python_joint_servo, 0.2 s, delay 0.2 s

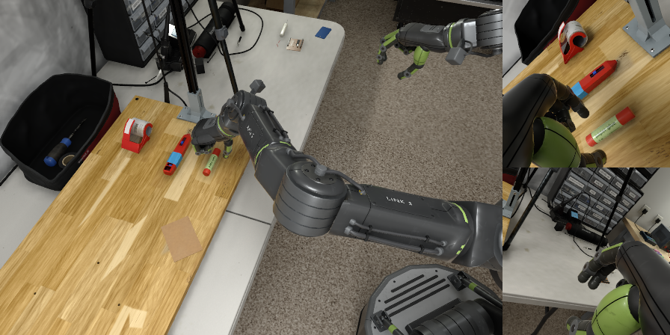R joints 98 14 -74 107 -128 81 -110, 483 93 1046, 26 18 -95, 88 36 31, 42, tips 15 19 124, 24 75 125, 6 75 125, -10 40 66, -21 39 59. L joints -54 121 36 79 76 -53 68, 561 525 884, 0 1 -100, -73 -68 0, 27, tips 15 -18 124, 15 -76 125, 6 -43 74, -10 -40 66, -21 -39 60. Torso joints 314. Camera -65 676 1658, 56 -22 -80, -41 -91 -4
right.servo_j([1.708, 0.252, -1.293, 1.860, -2.232, 1.421, -1.917])
right.gripper.move(0.042)
right.move_thumb(0.015, 0.019, 0.124)
right.move_index(0.024, 0.075, 0.125)
right.move_middle(0.006, 0.075, 0.125)
right.move_ring(-0.010, 0.040, 0.066)
right.move_little(-0.021, 0.039, 0.059)
left.servo_j([-0.942, 2.115, 0.626, 1.383, 1.332, -0.931, 1.189])
left.gripper.move(0.027)
left.move_thumb(0.015, -0.018, 0.124)
left.move_index(0.015, -0.076, 0.125)
left.move_middle(0.006, -0.043, 0.074)
left.move_ring(-0.010, -0.040, 0.066)
left.move_little(-0.021, -0.039, 0.060)
torso.move(0.314)

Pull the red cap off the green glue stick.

right.servo_j([1.700, 0.255, -1.293, 1.877, -2.251, 1.401, -1.913])
right.gripper.move(0.044)
right.move_thumb(0.015, 0.017, 0.124)
right.move_index(0.024, 0.076, 0.125)
right.move_middle(0.006, 0.076, 0.125)
right.move_little(-0.021, 0.039, 0.060)
left.servo_j([-0.969, 2.156, 0.590, 1.350, 1.346, -0.887, 1.235])
left.gripper.move(0.028)
left.move_thumb(0.014, -0.018, 0.124)
left.move_middle(0.006, -0.043, 0.075)
torso.move(0.315)
